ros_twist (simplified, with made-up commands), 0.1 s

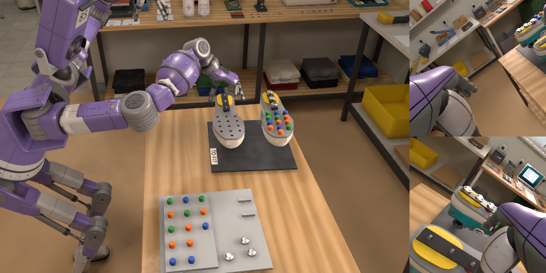R 679 -38 188, 0 0 -100, 100 -6 0, 70, tips 15 -11 123, 15 105 124, 6 44 75, -10 40 66. L 421 330 358, 0 0 -100, -100 0 0, 96, tips 15 12 123, 21 -106 124, 4 -106 125, -13 -107 122. Base. Camera 494 -1205 911, 7 79 -60, 100 -10 -1

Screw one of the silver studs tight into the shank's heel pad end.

right_twist: {linear: {x: 0.004, y: -0.161, z: 0.010}, angular: {x: 0.00, y: 0.00, z: 0.00}}
right_gripper: {position: 0.051}
right_thumb: {thumb_x: 0.000, thumb_y: 0.052, thumb_z: 0.003}
right_index: {index_x: 0.008, index_y: -0.048, index_z: 0.003}
right_middle: {middle_x: 0.000, middle_y: 0.000, middle_z: 0.000}
right_ring: {ring_x: 0.000, ring_y: 0.000, ring_z: 0.000}
left_twist: {linear: {x: 0.000, y: 0.000, z: 0.000}, angular: {x: 0.00, y: 0.00, z: 0.00}}
left_gripper: {position: 0.096}
left_thumb: {thumb_x: 0.000, thumb_y: 0.000, thumb_z: 0.000}
left_index: {index_x: 0.000, index_y: 0.000, index_z: 0.000}
left_middle: {middle_x: 0.000, middle_y: 0.000, middle_z: 0.000}
left_ring: {ring_x: 0.000, ring_y: 0.000, ring_z: 0.000}
cmd_vel: {linear: {x: 0.000, y: 0.000}, angular: {z: 0.00}}
